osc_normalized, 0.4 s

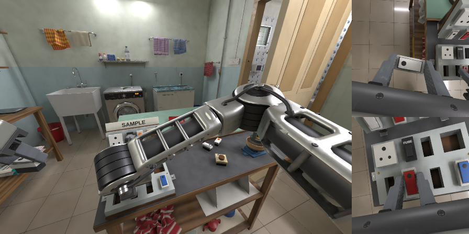R 409 72 77, 53 9 -84, 17 -99 0, 24. L 399 283 217, 52 -2 -85, -4 -100 0, 49. Base. Camera 131 -17 408, 91 -17 -39, -18 -98 0

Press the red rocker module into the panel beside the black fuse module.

[0.001, -0.002, -0.066, 0.000, 0.000, 0.000, 1.00, 0.000, 0.000, 0.000, 0.000, 0.000, 0.000, 0.30, 0.000, 0.000, 0.000]
